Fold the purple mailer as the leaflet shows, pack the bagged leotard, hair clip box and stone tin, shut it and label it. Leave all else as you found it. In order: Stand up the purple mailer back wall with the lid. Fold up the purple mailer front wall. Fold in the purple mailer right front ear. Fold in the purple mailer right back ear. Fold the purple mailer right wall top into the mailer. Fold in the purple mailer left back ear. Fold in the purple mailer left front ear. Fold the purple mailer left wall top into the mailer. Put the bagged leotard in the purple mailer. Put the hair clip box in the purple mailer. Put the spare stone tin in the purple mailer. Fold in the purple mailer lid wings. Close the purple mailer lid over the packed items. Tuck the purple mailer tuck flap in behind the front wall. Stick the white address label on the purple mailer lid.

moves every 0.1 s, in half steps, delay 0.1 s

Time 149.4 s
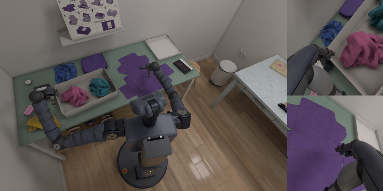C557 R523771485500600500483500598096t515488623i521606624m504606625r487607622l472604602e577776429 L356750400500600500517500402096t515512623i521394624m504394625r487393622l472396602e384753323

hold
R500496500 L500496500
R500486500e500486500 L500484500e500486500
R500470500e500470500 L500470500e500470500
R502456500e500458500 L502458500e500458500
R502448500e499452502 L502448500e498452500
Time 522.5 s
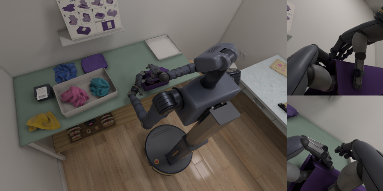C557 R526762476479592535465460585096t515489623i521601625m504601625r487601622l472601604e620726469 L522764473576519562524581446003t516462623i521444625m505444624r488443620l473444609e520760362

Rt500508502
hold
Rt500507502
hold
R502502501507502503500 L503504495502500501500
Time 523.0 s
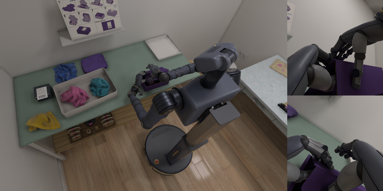C557 R526762476479592535465460585094t515492624i521601625m504601625r487601622l472601604e620726469 L522764473576519562524581446003t516461623i521444625m505444624r488443620l473444609e520760362

R502502500511500504500 L503506495505500503500
R501502498514500505500 L504506493505500503500
R501504498514500505500t501506501 L504508493507500503500
R505510495516500507500 L506516490512500505500i498518492r501501500l499501500
R504516493516500507500 L505520488516500507500
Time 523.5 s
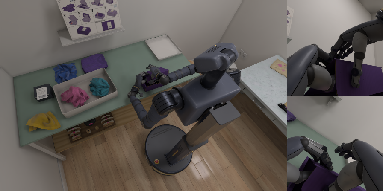C557 R526762475475586544466450580094t514492624i521601625m504601625r487601622l472601604e620728468 L523766472575517564521585453002t516460623i520443625m505443624r488443620l473444609e521760363

R504516493514500505500 L506520490516500507500i499517493
R503512493510500506500 L504518493512500505500i501515494l501502500
R503512495509500504500 L503516493509500504500
R503510497507502503500 L503516493509500504500
R501510498 L503516495509500504500t506474487i501517493l501502499
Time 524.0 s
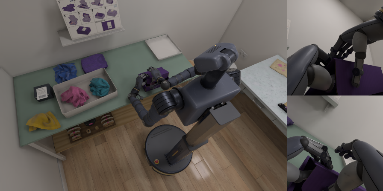C557 R528766472472582551468442575093t515493624i521601625m504601625r487601622l472601604e621731466 L524769470574512566517592464002t516460623i519442625m505443624r489443621l473445610e522760367

R501510498 L503514495507502503500
R501510498 L503514495507502503500
R501508498t501505501e496500501 L503514495505500503500t505474487i499518492
R500504500502500501500 L503510495502500501500
Rt501504501
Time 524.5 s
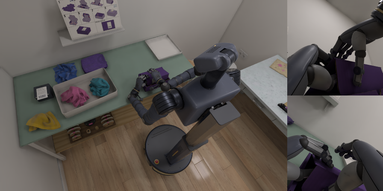C557 R528768471472581552468442575093t515493624i521601625m504601625r487601622l472601604e621732465 L524771469574510566514595471002t515460623i518442625m505443624r489443621l473445609e522760370

L500506500498500500500i502516494
hold
R504496501500500498500t502505502i500499500
R521482493495500495500 Lt505474487i501518492l501501499
R538472487488498493500t500504501m500499500r500496500l500497501
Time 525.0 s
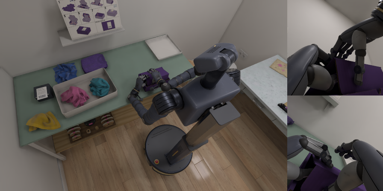C557 R530767470473582550467443576093t517493625i521600625m504601625r487601622l472601604e622732466 L524771470574510566514595471002t516460623i520442626m505443624r489443621l473445609e522760370

R545482491481496488500t499507501i500497501m500498500r500494500l500496502
R543496498476494485500t499507501i500496501m500497500r500497500l500498501
R539502501474494484500t499507501i500495501e538480520 Lt503474487i498519492l501500500
R539504499473494482500t499498499i500501499r500500499e533478519
R535504494478496485500t500505500i500497500m500497500
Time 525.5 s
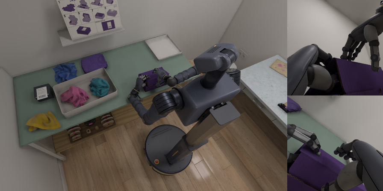C557 R542766468483594530457466584080t515502626i521596626m504598625r487597622l473597606e633727471 L524771469575510566514595471002t516460623i518442625m505443624r489443621l474444609e522760370

R530508489483496488500t500496498i500500499m500498500 Li502517493l500499500
R523514482490498492500t500504500i500496500m500496500
R514516480t500515500i500491501m500494500 Lt503481492i501512496m500507497r500501500
R507510486498500500500t500496499i500501500m500501500 Lt500494498i499504499m500502499l500501500
Ri500503499m500503500 L502506500t499501500i498500500m500499500r500499500l501500500
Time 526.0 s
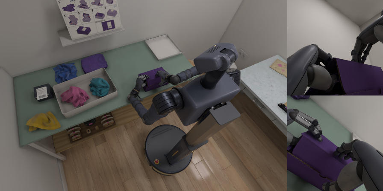C557 R547768464488597521454476585069t515510626i521594626m504594625r487597621l473597606e636728470 L524771469574510566514594470003t516460623i519442626m505442624r489443621l474443609e522760370

Ri500503499 L500506500t499502500i498498500m500498500r500498500l500498500
Lt500503500i498497500m500497500r500496500l500497500
Lt500503500i499497500m500497500r500496500l500496500
Ri500499500 Li499498500m500499500r500498500
Lt500501499i499499499m500501499
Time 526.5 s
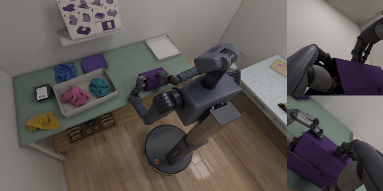C557 R547768464488597521454476585083t515498624i521597625m504596625r487597621l473597606e637728470 L524772469574510566514595470012t515466623i517438626m505438624r489438621l475439609e522760370

Lt500506499i500496499m500497500r500496500l500493500
Lt500508501i501495500m500495501r499495500l499492500
Ri500499501m500499501 L500506500t500510501i503495500m499495501r499495500
Lt499510501l499497500
L497508497t499512501i502496501m499496501r500496500l499496500
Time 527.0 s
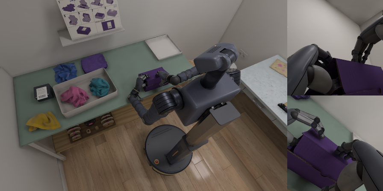C557 R547768464488597521454476585083t515498624i521596626m504596626r487597621l473597606e637728470 L524771470574511566513594470022t516471624i519433625m504433625r488433621l474431609e522760370

R498502499i500499500 L485508489t499512501i501497501
Rm500499500 L471508482t499514500i501496500m500495500r500495500l499495500
R498502500 L467506481t498511500
Ri500498500 L465506482t498511500i500496500m500496500r500496500l500496500
L465506482t497512500i500496500m500497500l500497500
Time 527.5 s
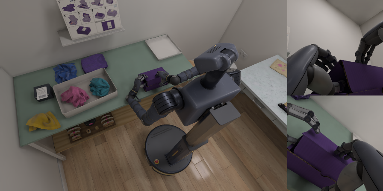C557 R547768464488597521454476585083t515498624i521596625m504596626r487597621l473597606e636728470 L518771466574511566514594470037t517479624i521428625m504427625r488427621l472425609e519760368

Rm500499499 L462502480t496514499i500495500m500496500r500496500l500496500
L462492476t496513499m500496500l500496500
L464478471t497512499i500496500m500495500r500495500l500495500e479496472
L472456468t499504500i500497500
L480438468t501497501i500495500m500496500r500495500l500497500
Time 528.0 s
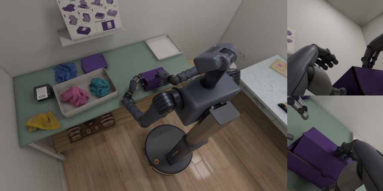C557 R547768464488597521454476585082t515498624i521596625m504596625r487597621l473597606e636728470 L509767459574511566514594470059t513495623i521421625m504421625r488421621l472418609e514759362

L488422466t502494501m500497500l500497500
Ri501499501m500500501 L493420469
L498450482
L499484494
hold
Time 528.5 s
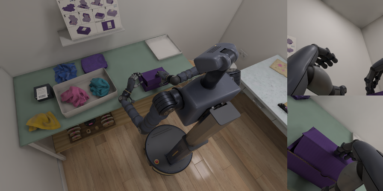C557 R547768464488597521454476585083t515498624i521596626m504596626r487597621l473597606e636728470 L507752453574511566514594470056t515489624i521418625m504418625r488417621l472415609e515759352

hold
hold
R501504498i500499500m501500500
R504514493
R507528486
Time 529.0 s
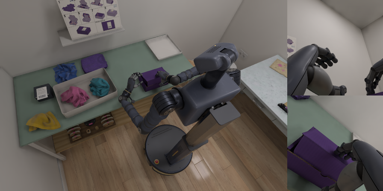C557 R548769463488597521454476585083t515498624i521597626m504597626r487597621l473597606e637729470 L507752453574510566514594470056t515489624i521418625m504418625r488417621l472415609e515759352

R507534486i500498500
R505534486m500498500e500512492
R505536488500502500500e498510492
R502536491
R503528493
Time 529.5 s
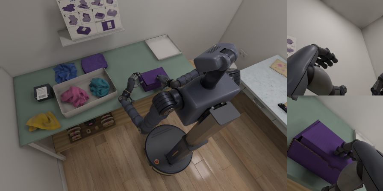C557 R549779460488597521455475586083t515498624i521595626m505597625r487597621l473597606e637733467 L507752453574510566514594470056t515489624i521418625m504418625r488417621l472415609e515759352

R501518496i500500499m499497500
R501514496i500501500
R501512496
R501508498
Rm500497500
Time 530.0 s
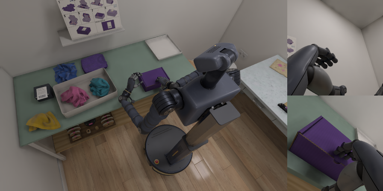C557 R549782459488597522455475586083t515498624i521596625m503597625r487597621l473597606e638734466 L507752453574510566514594470056t515489624i521418625m504418625r488417621l472415609e515759352

hold
hold
R500472502m501496500 L480488494490494509500t500499500i500501500l500501500e479492472
R505440503498500499500t500499500i500501500m501497500r500501500 L458476487480486519500r500501500
R524430513495500497500m500501500e519468526 L450472481476484522500t501494500i500503500m500501500
R548440522493502496500t500497500i500502500m500504500r500502500l500502499e546462528 L450474481476482520500t500498500i500501500m500502500r500502500l500501500
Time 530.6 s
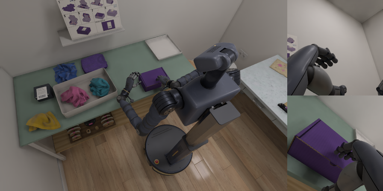C557 R550774459488597521454476586083t515497624i521597626m504594625r487597621l473597606e639730469 L501749452569523569508592461055t515488624i521419625m504418625r488418621l472416609e508756344

R572448534488502495500m500504500e574454526 L453474482476478520500t500495500i500503500
R586456541486502493500t500497500i500502500m500504500r500503500l500502499e593448521 L457476481477476518500t500501500i500501500m501500500l500501500
R593458544484502492500i500502500e602442513 L458478479479474515500t500501500m500501500
R590458542484502492500t500498500i500503500m500503500r500503500l500502499e604440504 L458480477479474515500t500501500r500501500l500501500
R590458541486502493500t500498500e601434495 L456480478481472515500
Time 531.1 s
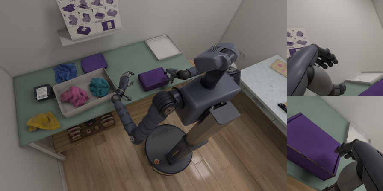C557 R571761469495599509455490589091t515493624i521600625m504600625r487600621l473600605e663716473 L488744447547549573503582443050t515486625i521421625m504420625r488419621l472417609e499748328

R590458542486504493500t500497500i500502500m500503501r500503500l499502499e602428486 L456480478482470512500r500502500l500502500
R591458544486504491500m500502500 L457482475486468510500t500495500i500503500m500501500
R590458542484502492500t500498499i500502499m500503500r500503500l500502499 L456484471488466509500t500498500i500502500m500502500
R590458542484502493500 L456488469490466509500t500495500i500503500
R588460541486502493500t500497499i500504499m500503500r500503500l500502499 L457488467492466508500t500500499i500501500m501500500r500502500l500502500e465424440
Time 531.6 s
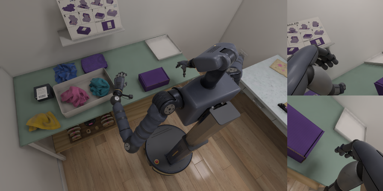C557 R596750480502600495457505590096t515490624i521601626m504604625r487605621l472603603e690697465 L475740440519564575514574434046t515483625i521423625m504422625r488421621l472419609e493735313

R571466532488502495500 L464490471493472506500t500501500m500502500e461420450
R553474526491502496500t500499500 L470494476497478505500e465428465
R545480524493502496500 L475494481499482504500t500501500m500501500e499476480
R540482521493502496500 L477494481499482504500t500499500i500501500r500501500l501501500e561554496
R525488511 L466496467499474504500t500494500i500503500m500501500e602594507
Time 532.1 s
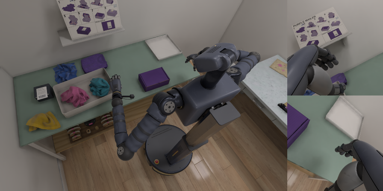C557 R613742488506599485459516590096t515488623i521604625m504606625r487607621l472604602e701687456 L465737433499567574525572435045t515483624i521424626m504423625r488423621l472421609e492727305

L456498451501466506500t500498500i500502500m500502500r500502500l500502500
R502500500 L448502438504464509500t500494499i500504499
L445506431507466511500t500499500i500501500m500503500r500503500l500502500
L445512423505472513500t500496500i500503500m500501500l500502500
L447516414504478518500t500500501i500501500m500503500r500503500l500503500
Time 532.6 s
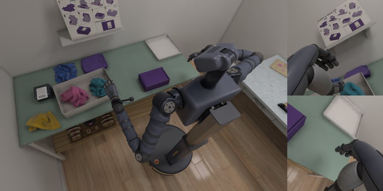C557 R615741489506599484459517590096t515488623i521604625m504606625r487607621l472604602e702687455 L451738418472563572537577447036t515478624i521427625m504426625r488426621l472424609e514736301

R498500499 L452520409500486518500t500494499i500503500e463376414
L459520415498496517500t500501500i501500500e447362430
R500500500 L476512450496500511500i500499500e466416467
Li500499500e488476493
L499502502500500500500
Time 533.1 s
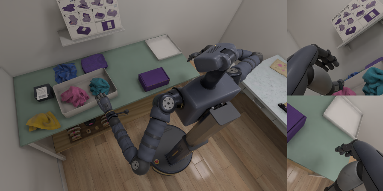C557 R615741488507599484460517590096t515488623i521604625m504606625r487607621l472604602e702687456 L441742398458559569530581450033t515477624i521429625m504429625r488428621l472426609e506712287

hold
hold
hold
hold
R498500500 L500500498
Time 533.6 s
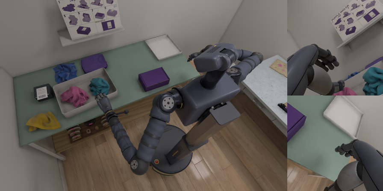C557 R615741488507599484460517590096t515488623i521604625m504606625r487607621l472604602e702687456 L441742399459559570530581450034t515477624i521429625m504429625r488428621l472426609e505712287

hold
hold
R502500500 L500500500
hold
hold
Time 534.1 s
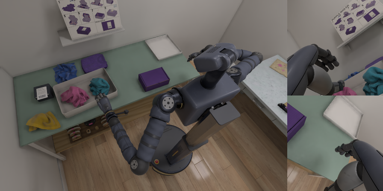C557 R615741489507599484460517590096t515488623i521604625m504606625r487607621l472604602e702687456 L441742399459559569530581450034t515477624i521429625m504429625r488428621l472426609e505711287

R500500500
Re500512498
Re499524496
Re498528499 Le505508503
Re497530497
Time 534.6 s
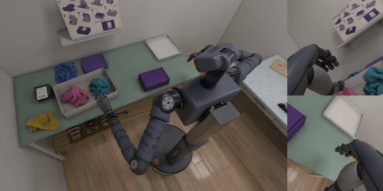C557 R615741488506598484460517590096t515488623i521604625m504606625r487607621l472604602e701691455 L441742399459559569530581450034t515477624i521429625m504429625r488428621l472426609e506711287

Re497534495
Re493536496
Re490544494
Re488550493
Re486554491
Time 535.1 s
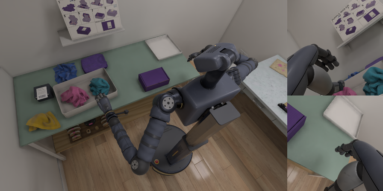C557 R615741488506598484460517590096t515488623i521604625m504606625r487607621l472604602e700702453 L441742399459559570530581450034t515477624i521429625m504429625r488428621l472426609e506712287

Re482556492
Re477562489
Re468570487
Re461576484
Re453578484
